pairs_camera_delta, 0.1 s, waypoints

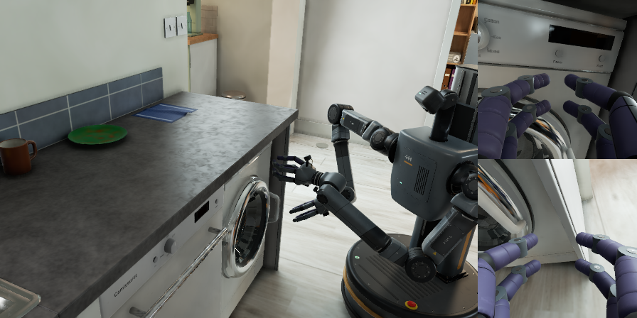R 281 274 2034, -87 38 30, 31 -4 95, 53, tips 22 -36 176, 22 36 176, -22 36 176, -22 -36 176. L 168 24 1779, -80 -29 52, 60 -40 69, 20, tips 22 19 176, 22 -20 176, -22 -19 176, -22 19 176. Camera 1445, 3 -91 -41

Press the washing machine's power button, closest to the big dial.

R: rotation rx=+0.0 ry=+0.1 rz=+0.0 thumb thumb_x=+0 thumb_y=+1 thumb_z=+0 index index_x=+0 index_y=+0 index_z=+0 middle middle_x=+0 middle_y=+0 middle_z=+0 ring ring_x=+0 ring_y=+1 ring_z=-1 | L: position x=-10 y=-19 z=+3 rotation rx=-0.1 ry=-1.0 rz=+3.5 grip=-1 thumb thumb_x=+0 thumb_y=+0 thumb_z=+0 index index_x=+0 index_y=+2 index_z=+0 middle middle_x=+0 middle_y=+0 middle_z=+0 ring ring_x=+0 ring_y=+0 ring_z=+0
